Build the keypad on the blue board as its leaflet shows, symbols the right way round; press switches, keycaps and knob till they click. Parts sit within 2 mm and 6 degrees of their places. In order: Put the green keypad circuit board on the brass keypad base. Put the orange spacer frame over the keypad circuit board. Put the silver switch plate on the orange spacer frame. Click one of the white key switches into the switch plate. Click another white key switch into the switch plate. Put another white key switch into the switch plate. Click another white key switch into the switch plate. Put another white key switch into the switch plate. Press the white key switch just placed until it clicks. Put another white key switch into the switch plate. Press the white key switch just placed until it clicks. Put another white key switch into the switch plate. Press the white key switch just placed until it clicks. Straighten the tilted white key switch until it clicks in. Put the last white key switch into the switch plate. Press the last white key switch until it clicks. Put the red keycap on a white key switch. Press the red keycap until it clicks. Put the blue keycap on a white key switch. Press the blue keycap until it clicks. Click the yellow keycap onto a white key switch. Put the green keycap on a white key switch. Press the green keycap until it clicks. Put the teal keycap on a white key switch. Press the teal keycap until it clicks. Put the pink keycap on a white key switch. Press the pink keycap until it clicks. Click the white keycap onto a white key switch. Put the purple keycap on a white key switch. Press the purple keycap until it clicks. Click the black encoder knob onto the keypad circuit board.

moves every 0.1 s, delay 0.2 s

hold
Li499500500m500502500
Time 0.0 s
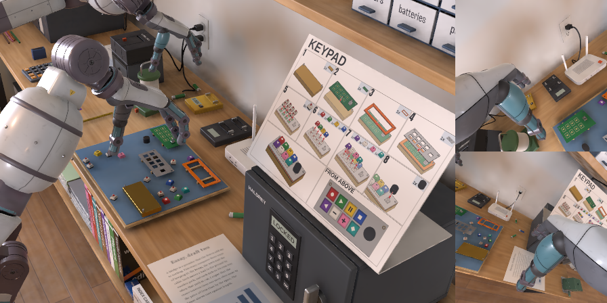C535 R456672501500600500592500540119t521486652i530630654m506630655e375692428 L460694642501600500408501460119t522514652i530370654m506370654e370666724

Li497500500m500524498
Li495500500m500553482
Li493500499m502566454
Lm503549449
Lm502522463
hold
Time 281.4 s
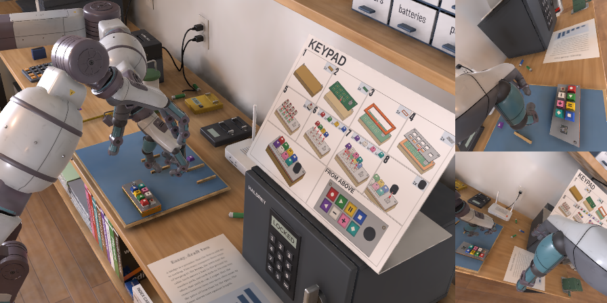C535 R456672501500600500592500540119t521486652i530630654m506630655e375692428 L459735561500600499404500527010t524464633i526420635m509446592e401678681

L516510548502461500500e500503500
L515512547502462500500e501506497
L513514542502467500500e501509497
L511513534502473500500e501507497
L508510524502481501500
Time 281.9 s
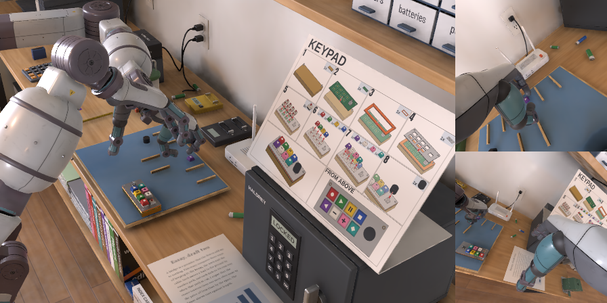C535 R456672501500600500592500540119t521486652i530630654m506630655e375692428 L468739587500600498410499457010t524464633i526420635m509446592e399680683

L505506514502488501500
L502504506
L501502502501498500500
hold
hold
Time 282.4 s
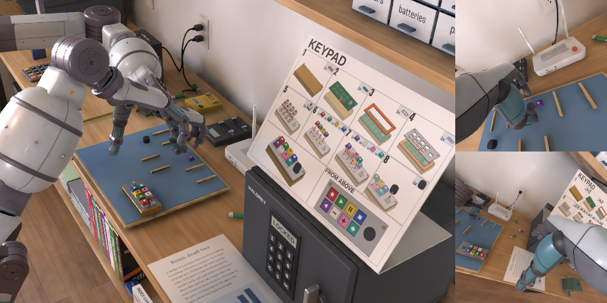C535 R456672501500600500592500540119t521486652i530630654m506630655e375692428 L472743598500600500427500431010t524464633i526420635m509446592e400683682

L500500498
L501500497
L501502495
L501505493
L502507494
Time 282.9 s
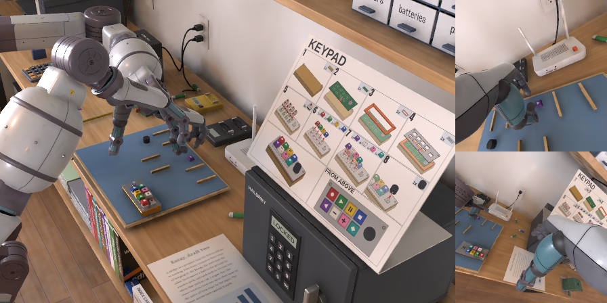C535 R456672501500600500592500540119t521486652i530630654m506630655e375692428 L472743598500600500428500431010t524464633i526420635m509446592e400683682

L502508496
L501509498
L500509499
L500507500
L499505500
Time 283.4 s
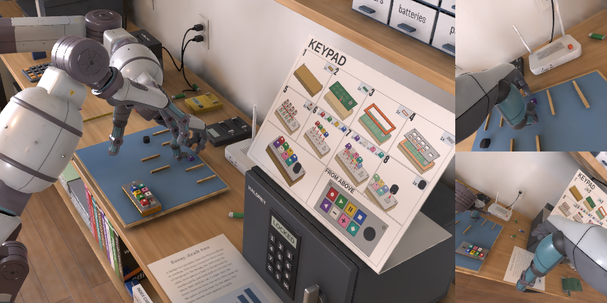C535 R456672501500600500592500540119t521486652i530630654m506630655e375692428 L473747595500600500428500431010t524464633i526420635m509446592e401686679

L499503500
hold
hold
Lt500499500i500502500
Lt500496500i500505500
hold
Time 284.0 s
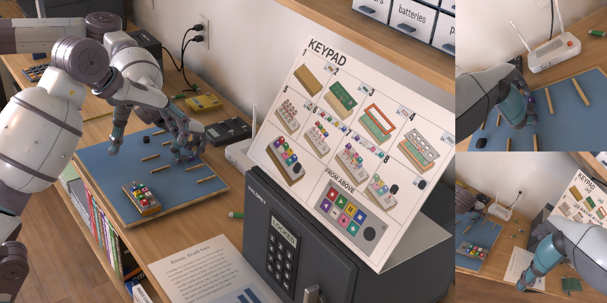C535 R456672501500600500592500540119t521486652i530630654m506630655e375692428 L473749595500600500428500431010t524464633i526420635m509446592e401687679

Li501505500
Lt500497500i501505500
Li501505500
Lt500501500i500501500
Lt500500499i500502499
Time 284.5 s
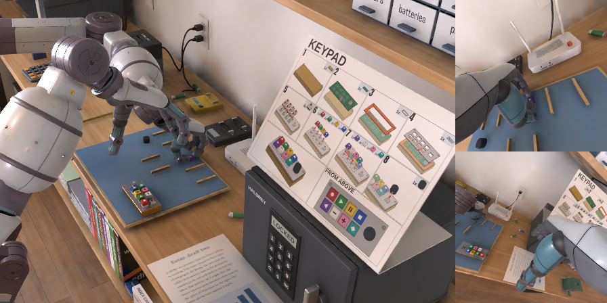C535 R456672501500600500592500540119t521486652i530630654m506630655e375692428 L473749595500600500428500431003t524459634i527427636m509446592e401687679

Lt500498498i500503498m500500496
L500499500
L500498499t501496498i501504498m500500496
L499496496m500500496
L497495491499501500500m500500496
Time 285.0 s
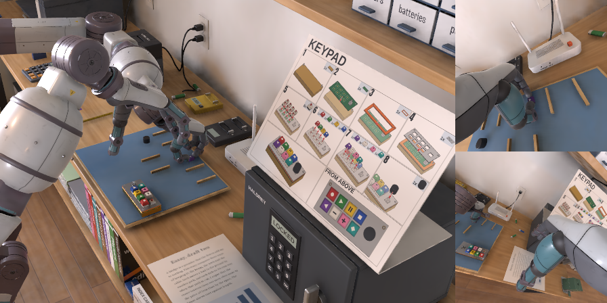C535 R456672501500600500592500540119t521486652i530630654m506630655e375692428 L473749595500600500428500431003t524460633i527427636m509446589e401687679

L494492483499501501500t500496499m500500496e504494491
L490489475498501502500m500500496e506493485
L487486465498502503500
L484485458498502503500m500499497
L483485453497502503500e510487470
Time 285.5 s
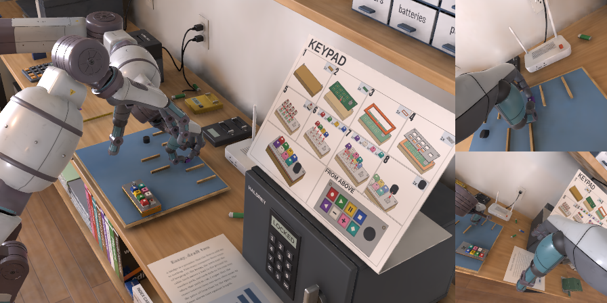C535 R456672501500600500592500540119t521486652i530630654m506630655e375692428 L469745586498600498427497432003t524460633i527427636m509446583e402685675

L482484452497503504500e510476468
L482485452497503504500e509482466
L482488452497502504500e507483467
L483494453496502504500e506482466
L484498455497502503500e504491468
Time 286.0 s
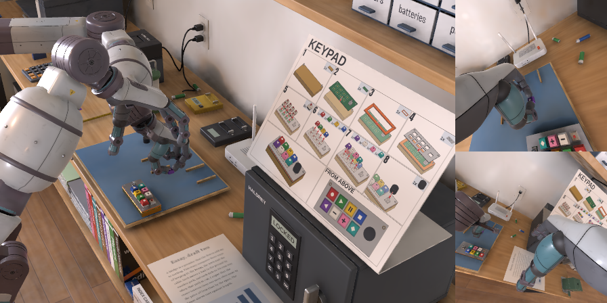C535 R456672501500600500592500540119t521486652i530630654m506630655e375692428 L459737561491599493424489436003t524460633i527427636m509445581e407678659

L486504462497502503500e503503472
L489507470498502503500
L493507480
L495504488499501501500
L497502495
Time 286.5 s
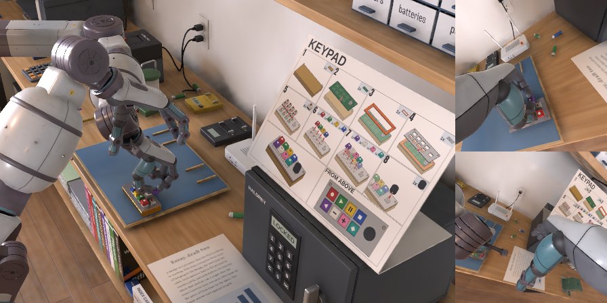C535 R456672501500600500592500540119t521486652i530630654m506630655e375692428 L451738540485598489423482439003t524460633i527427636m509445581e409675642

L499501499499500500500
hold
hold
hold
L500502500499501499500
L500503500
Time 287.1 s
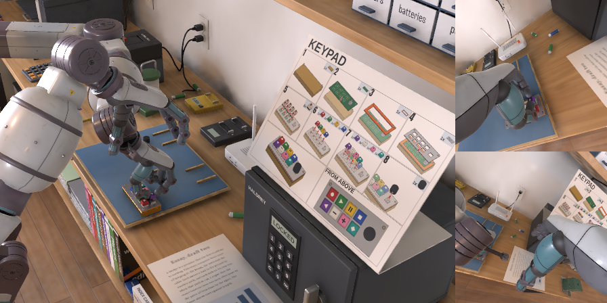C535 R456672501500600500592500540119t521486652i530630654m506630655e375692428 L450739538485598488422481440003t524460633i527427636m509445581e409677640

L500504501
L500505500
L500505500
L500504500
L500503500
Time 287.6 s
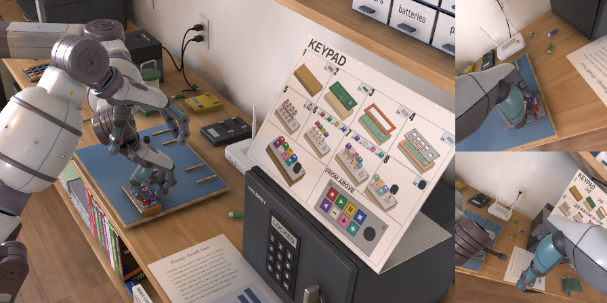C535 R456672501500600500592500540119t521486652i530630654m506630655e375692428 L450740538486598487422481441003t524460633i527427636m509445581e409678641

hold
hold
hold
L500501500t500498499i500502499
Lt501500500i500501500
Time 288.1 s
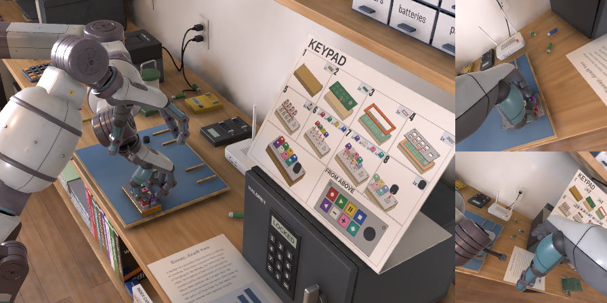C535 R456672501500600500592500540119t521486652i530630654m506630655e375692428 L450741538486598487422481441003t524460633i527427636m509445581e409679641

L500499500t500501500i500499500
L500498500
L501497500501501499500t500502500i500498500
L502497501502501498500t500503500i499495500m500501504
L504496503505500494500t500503500i499494500m500500507
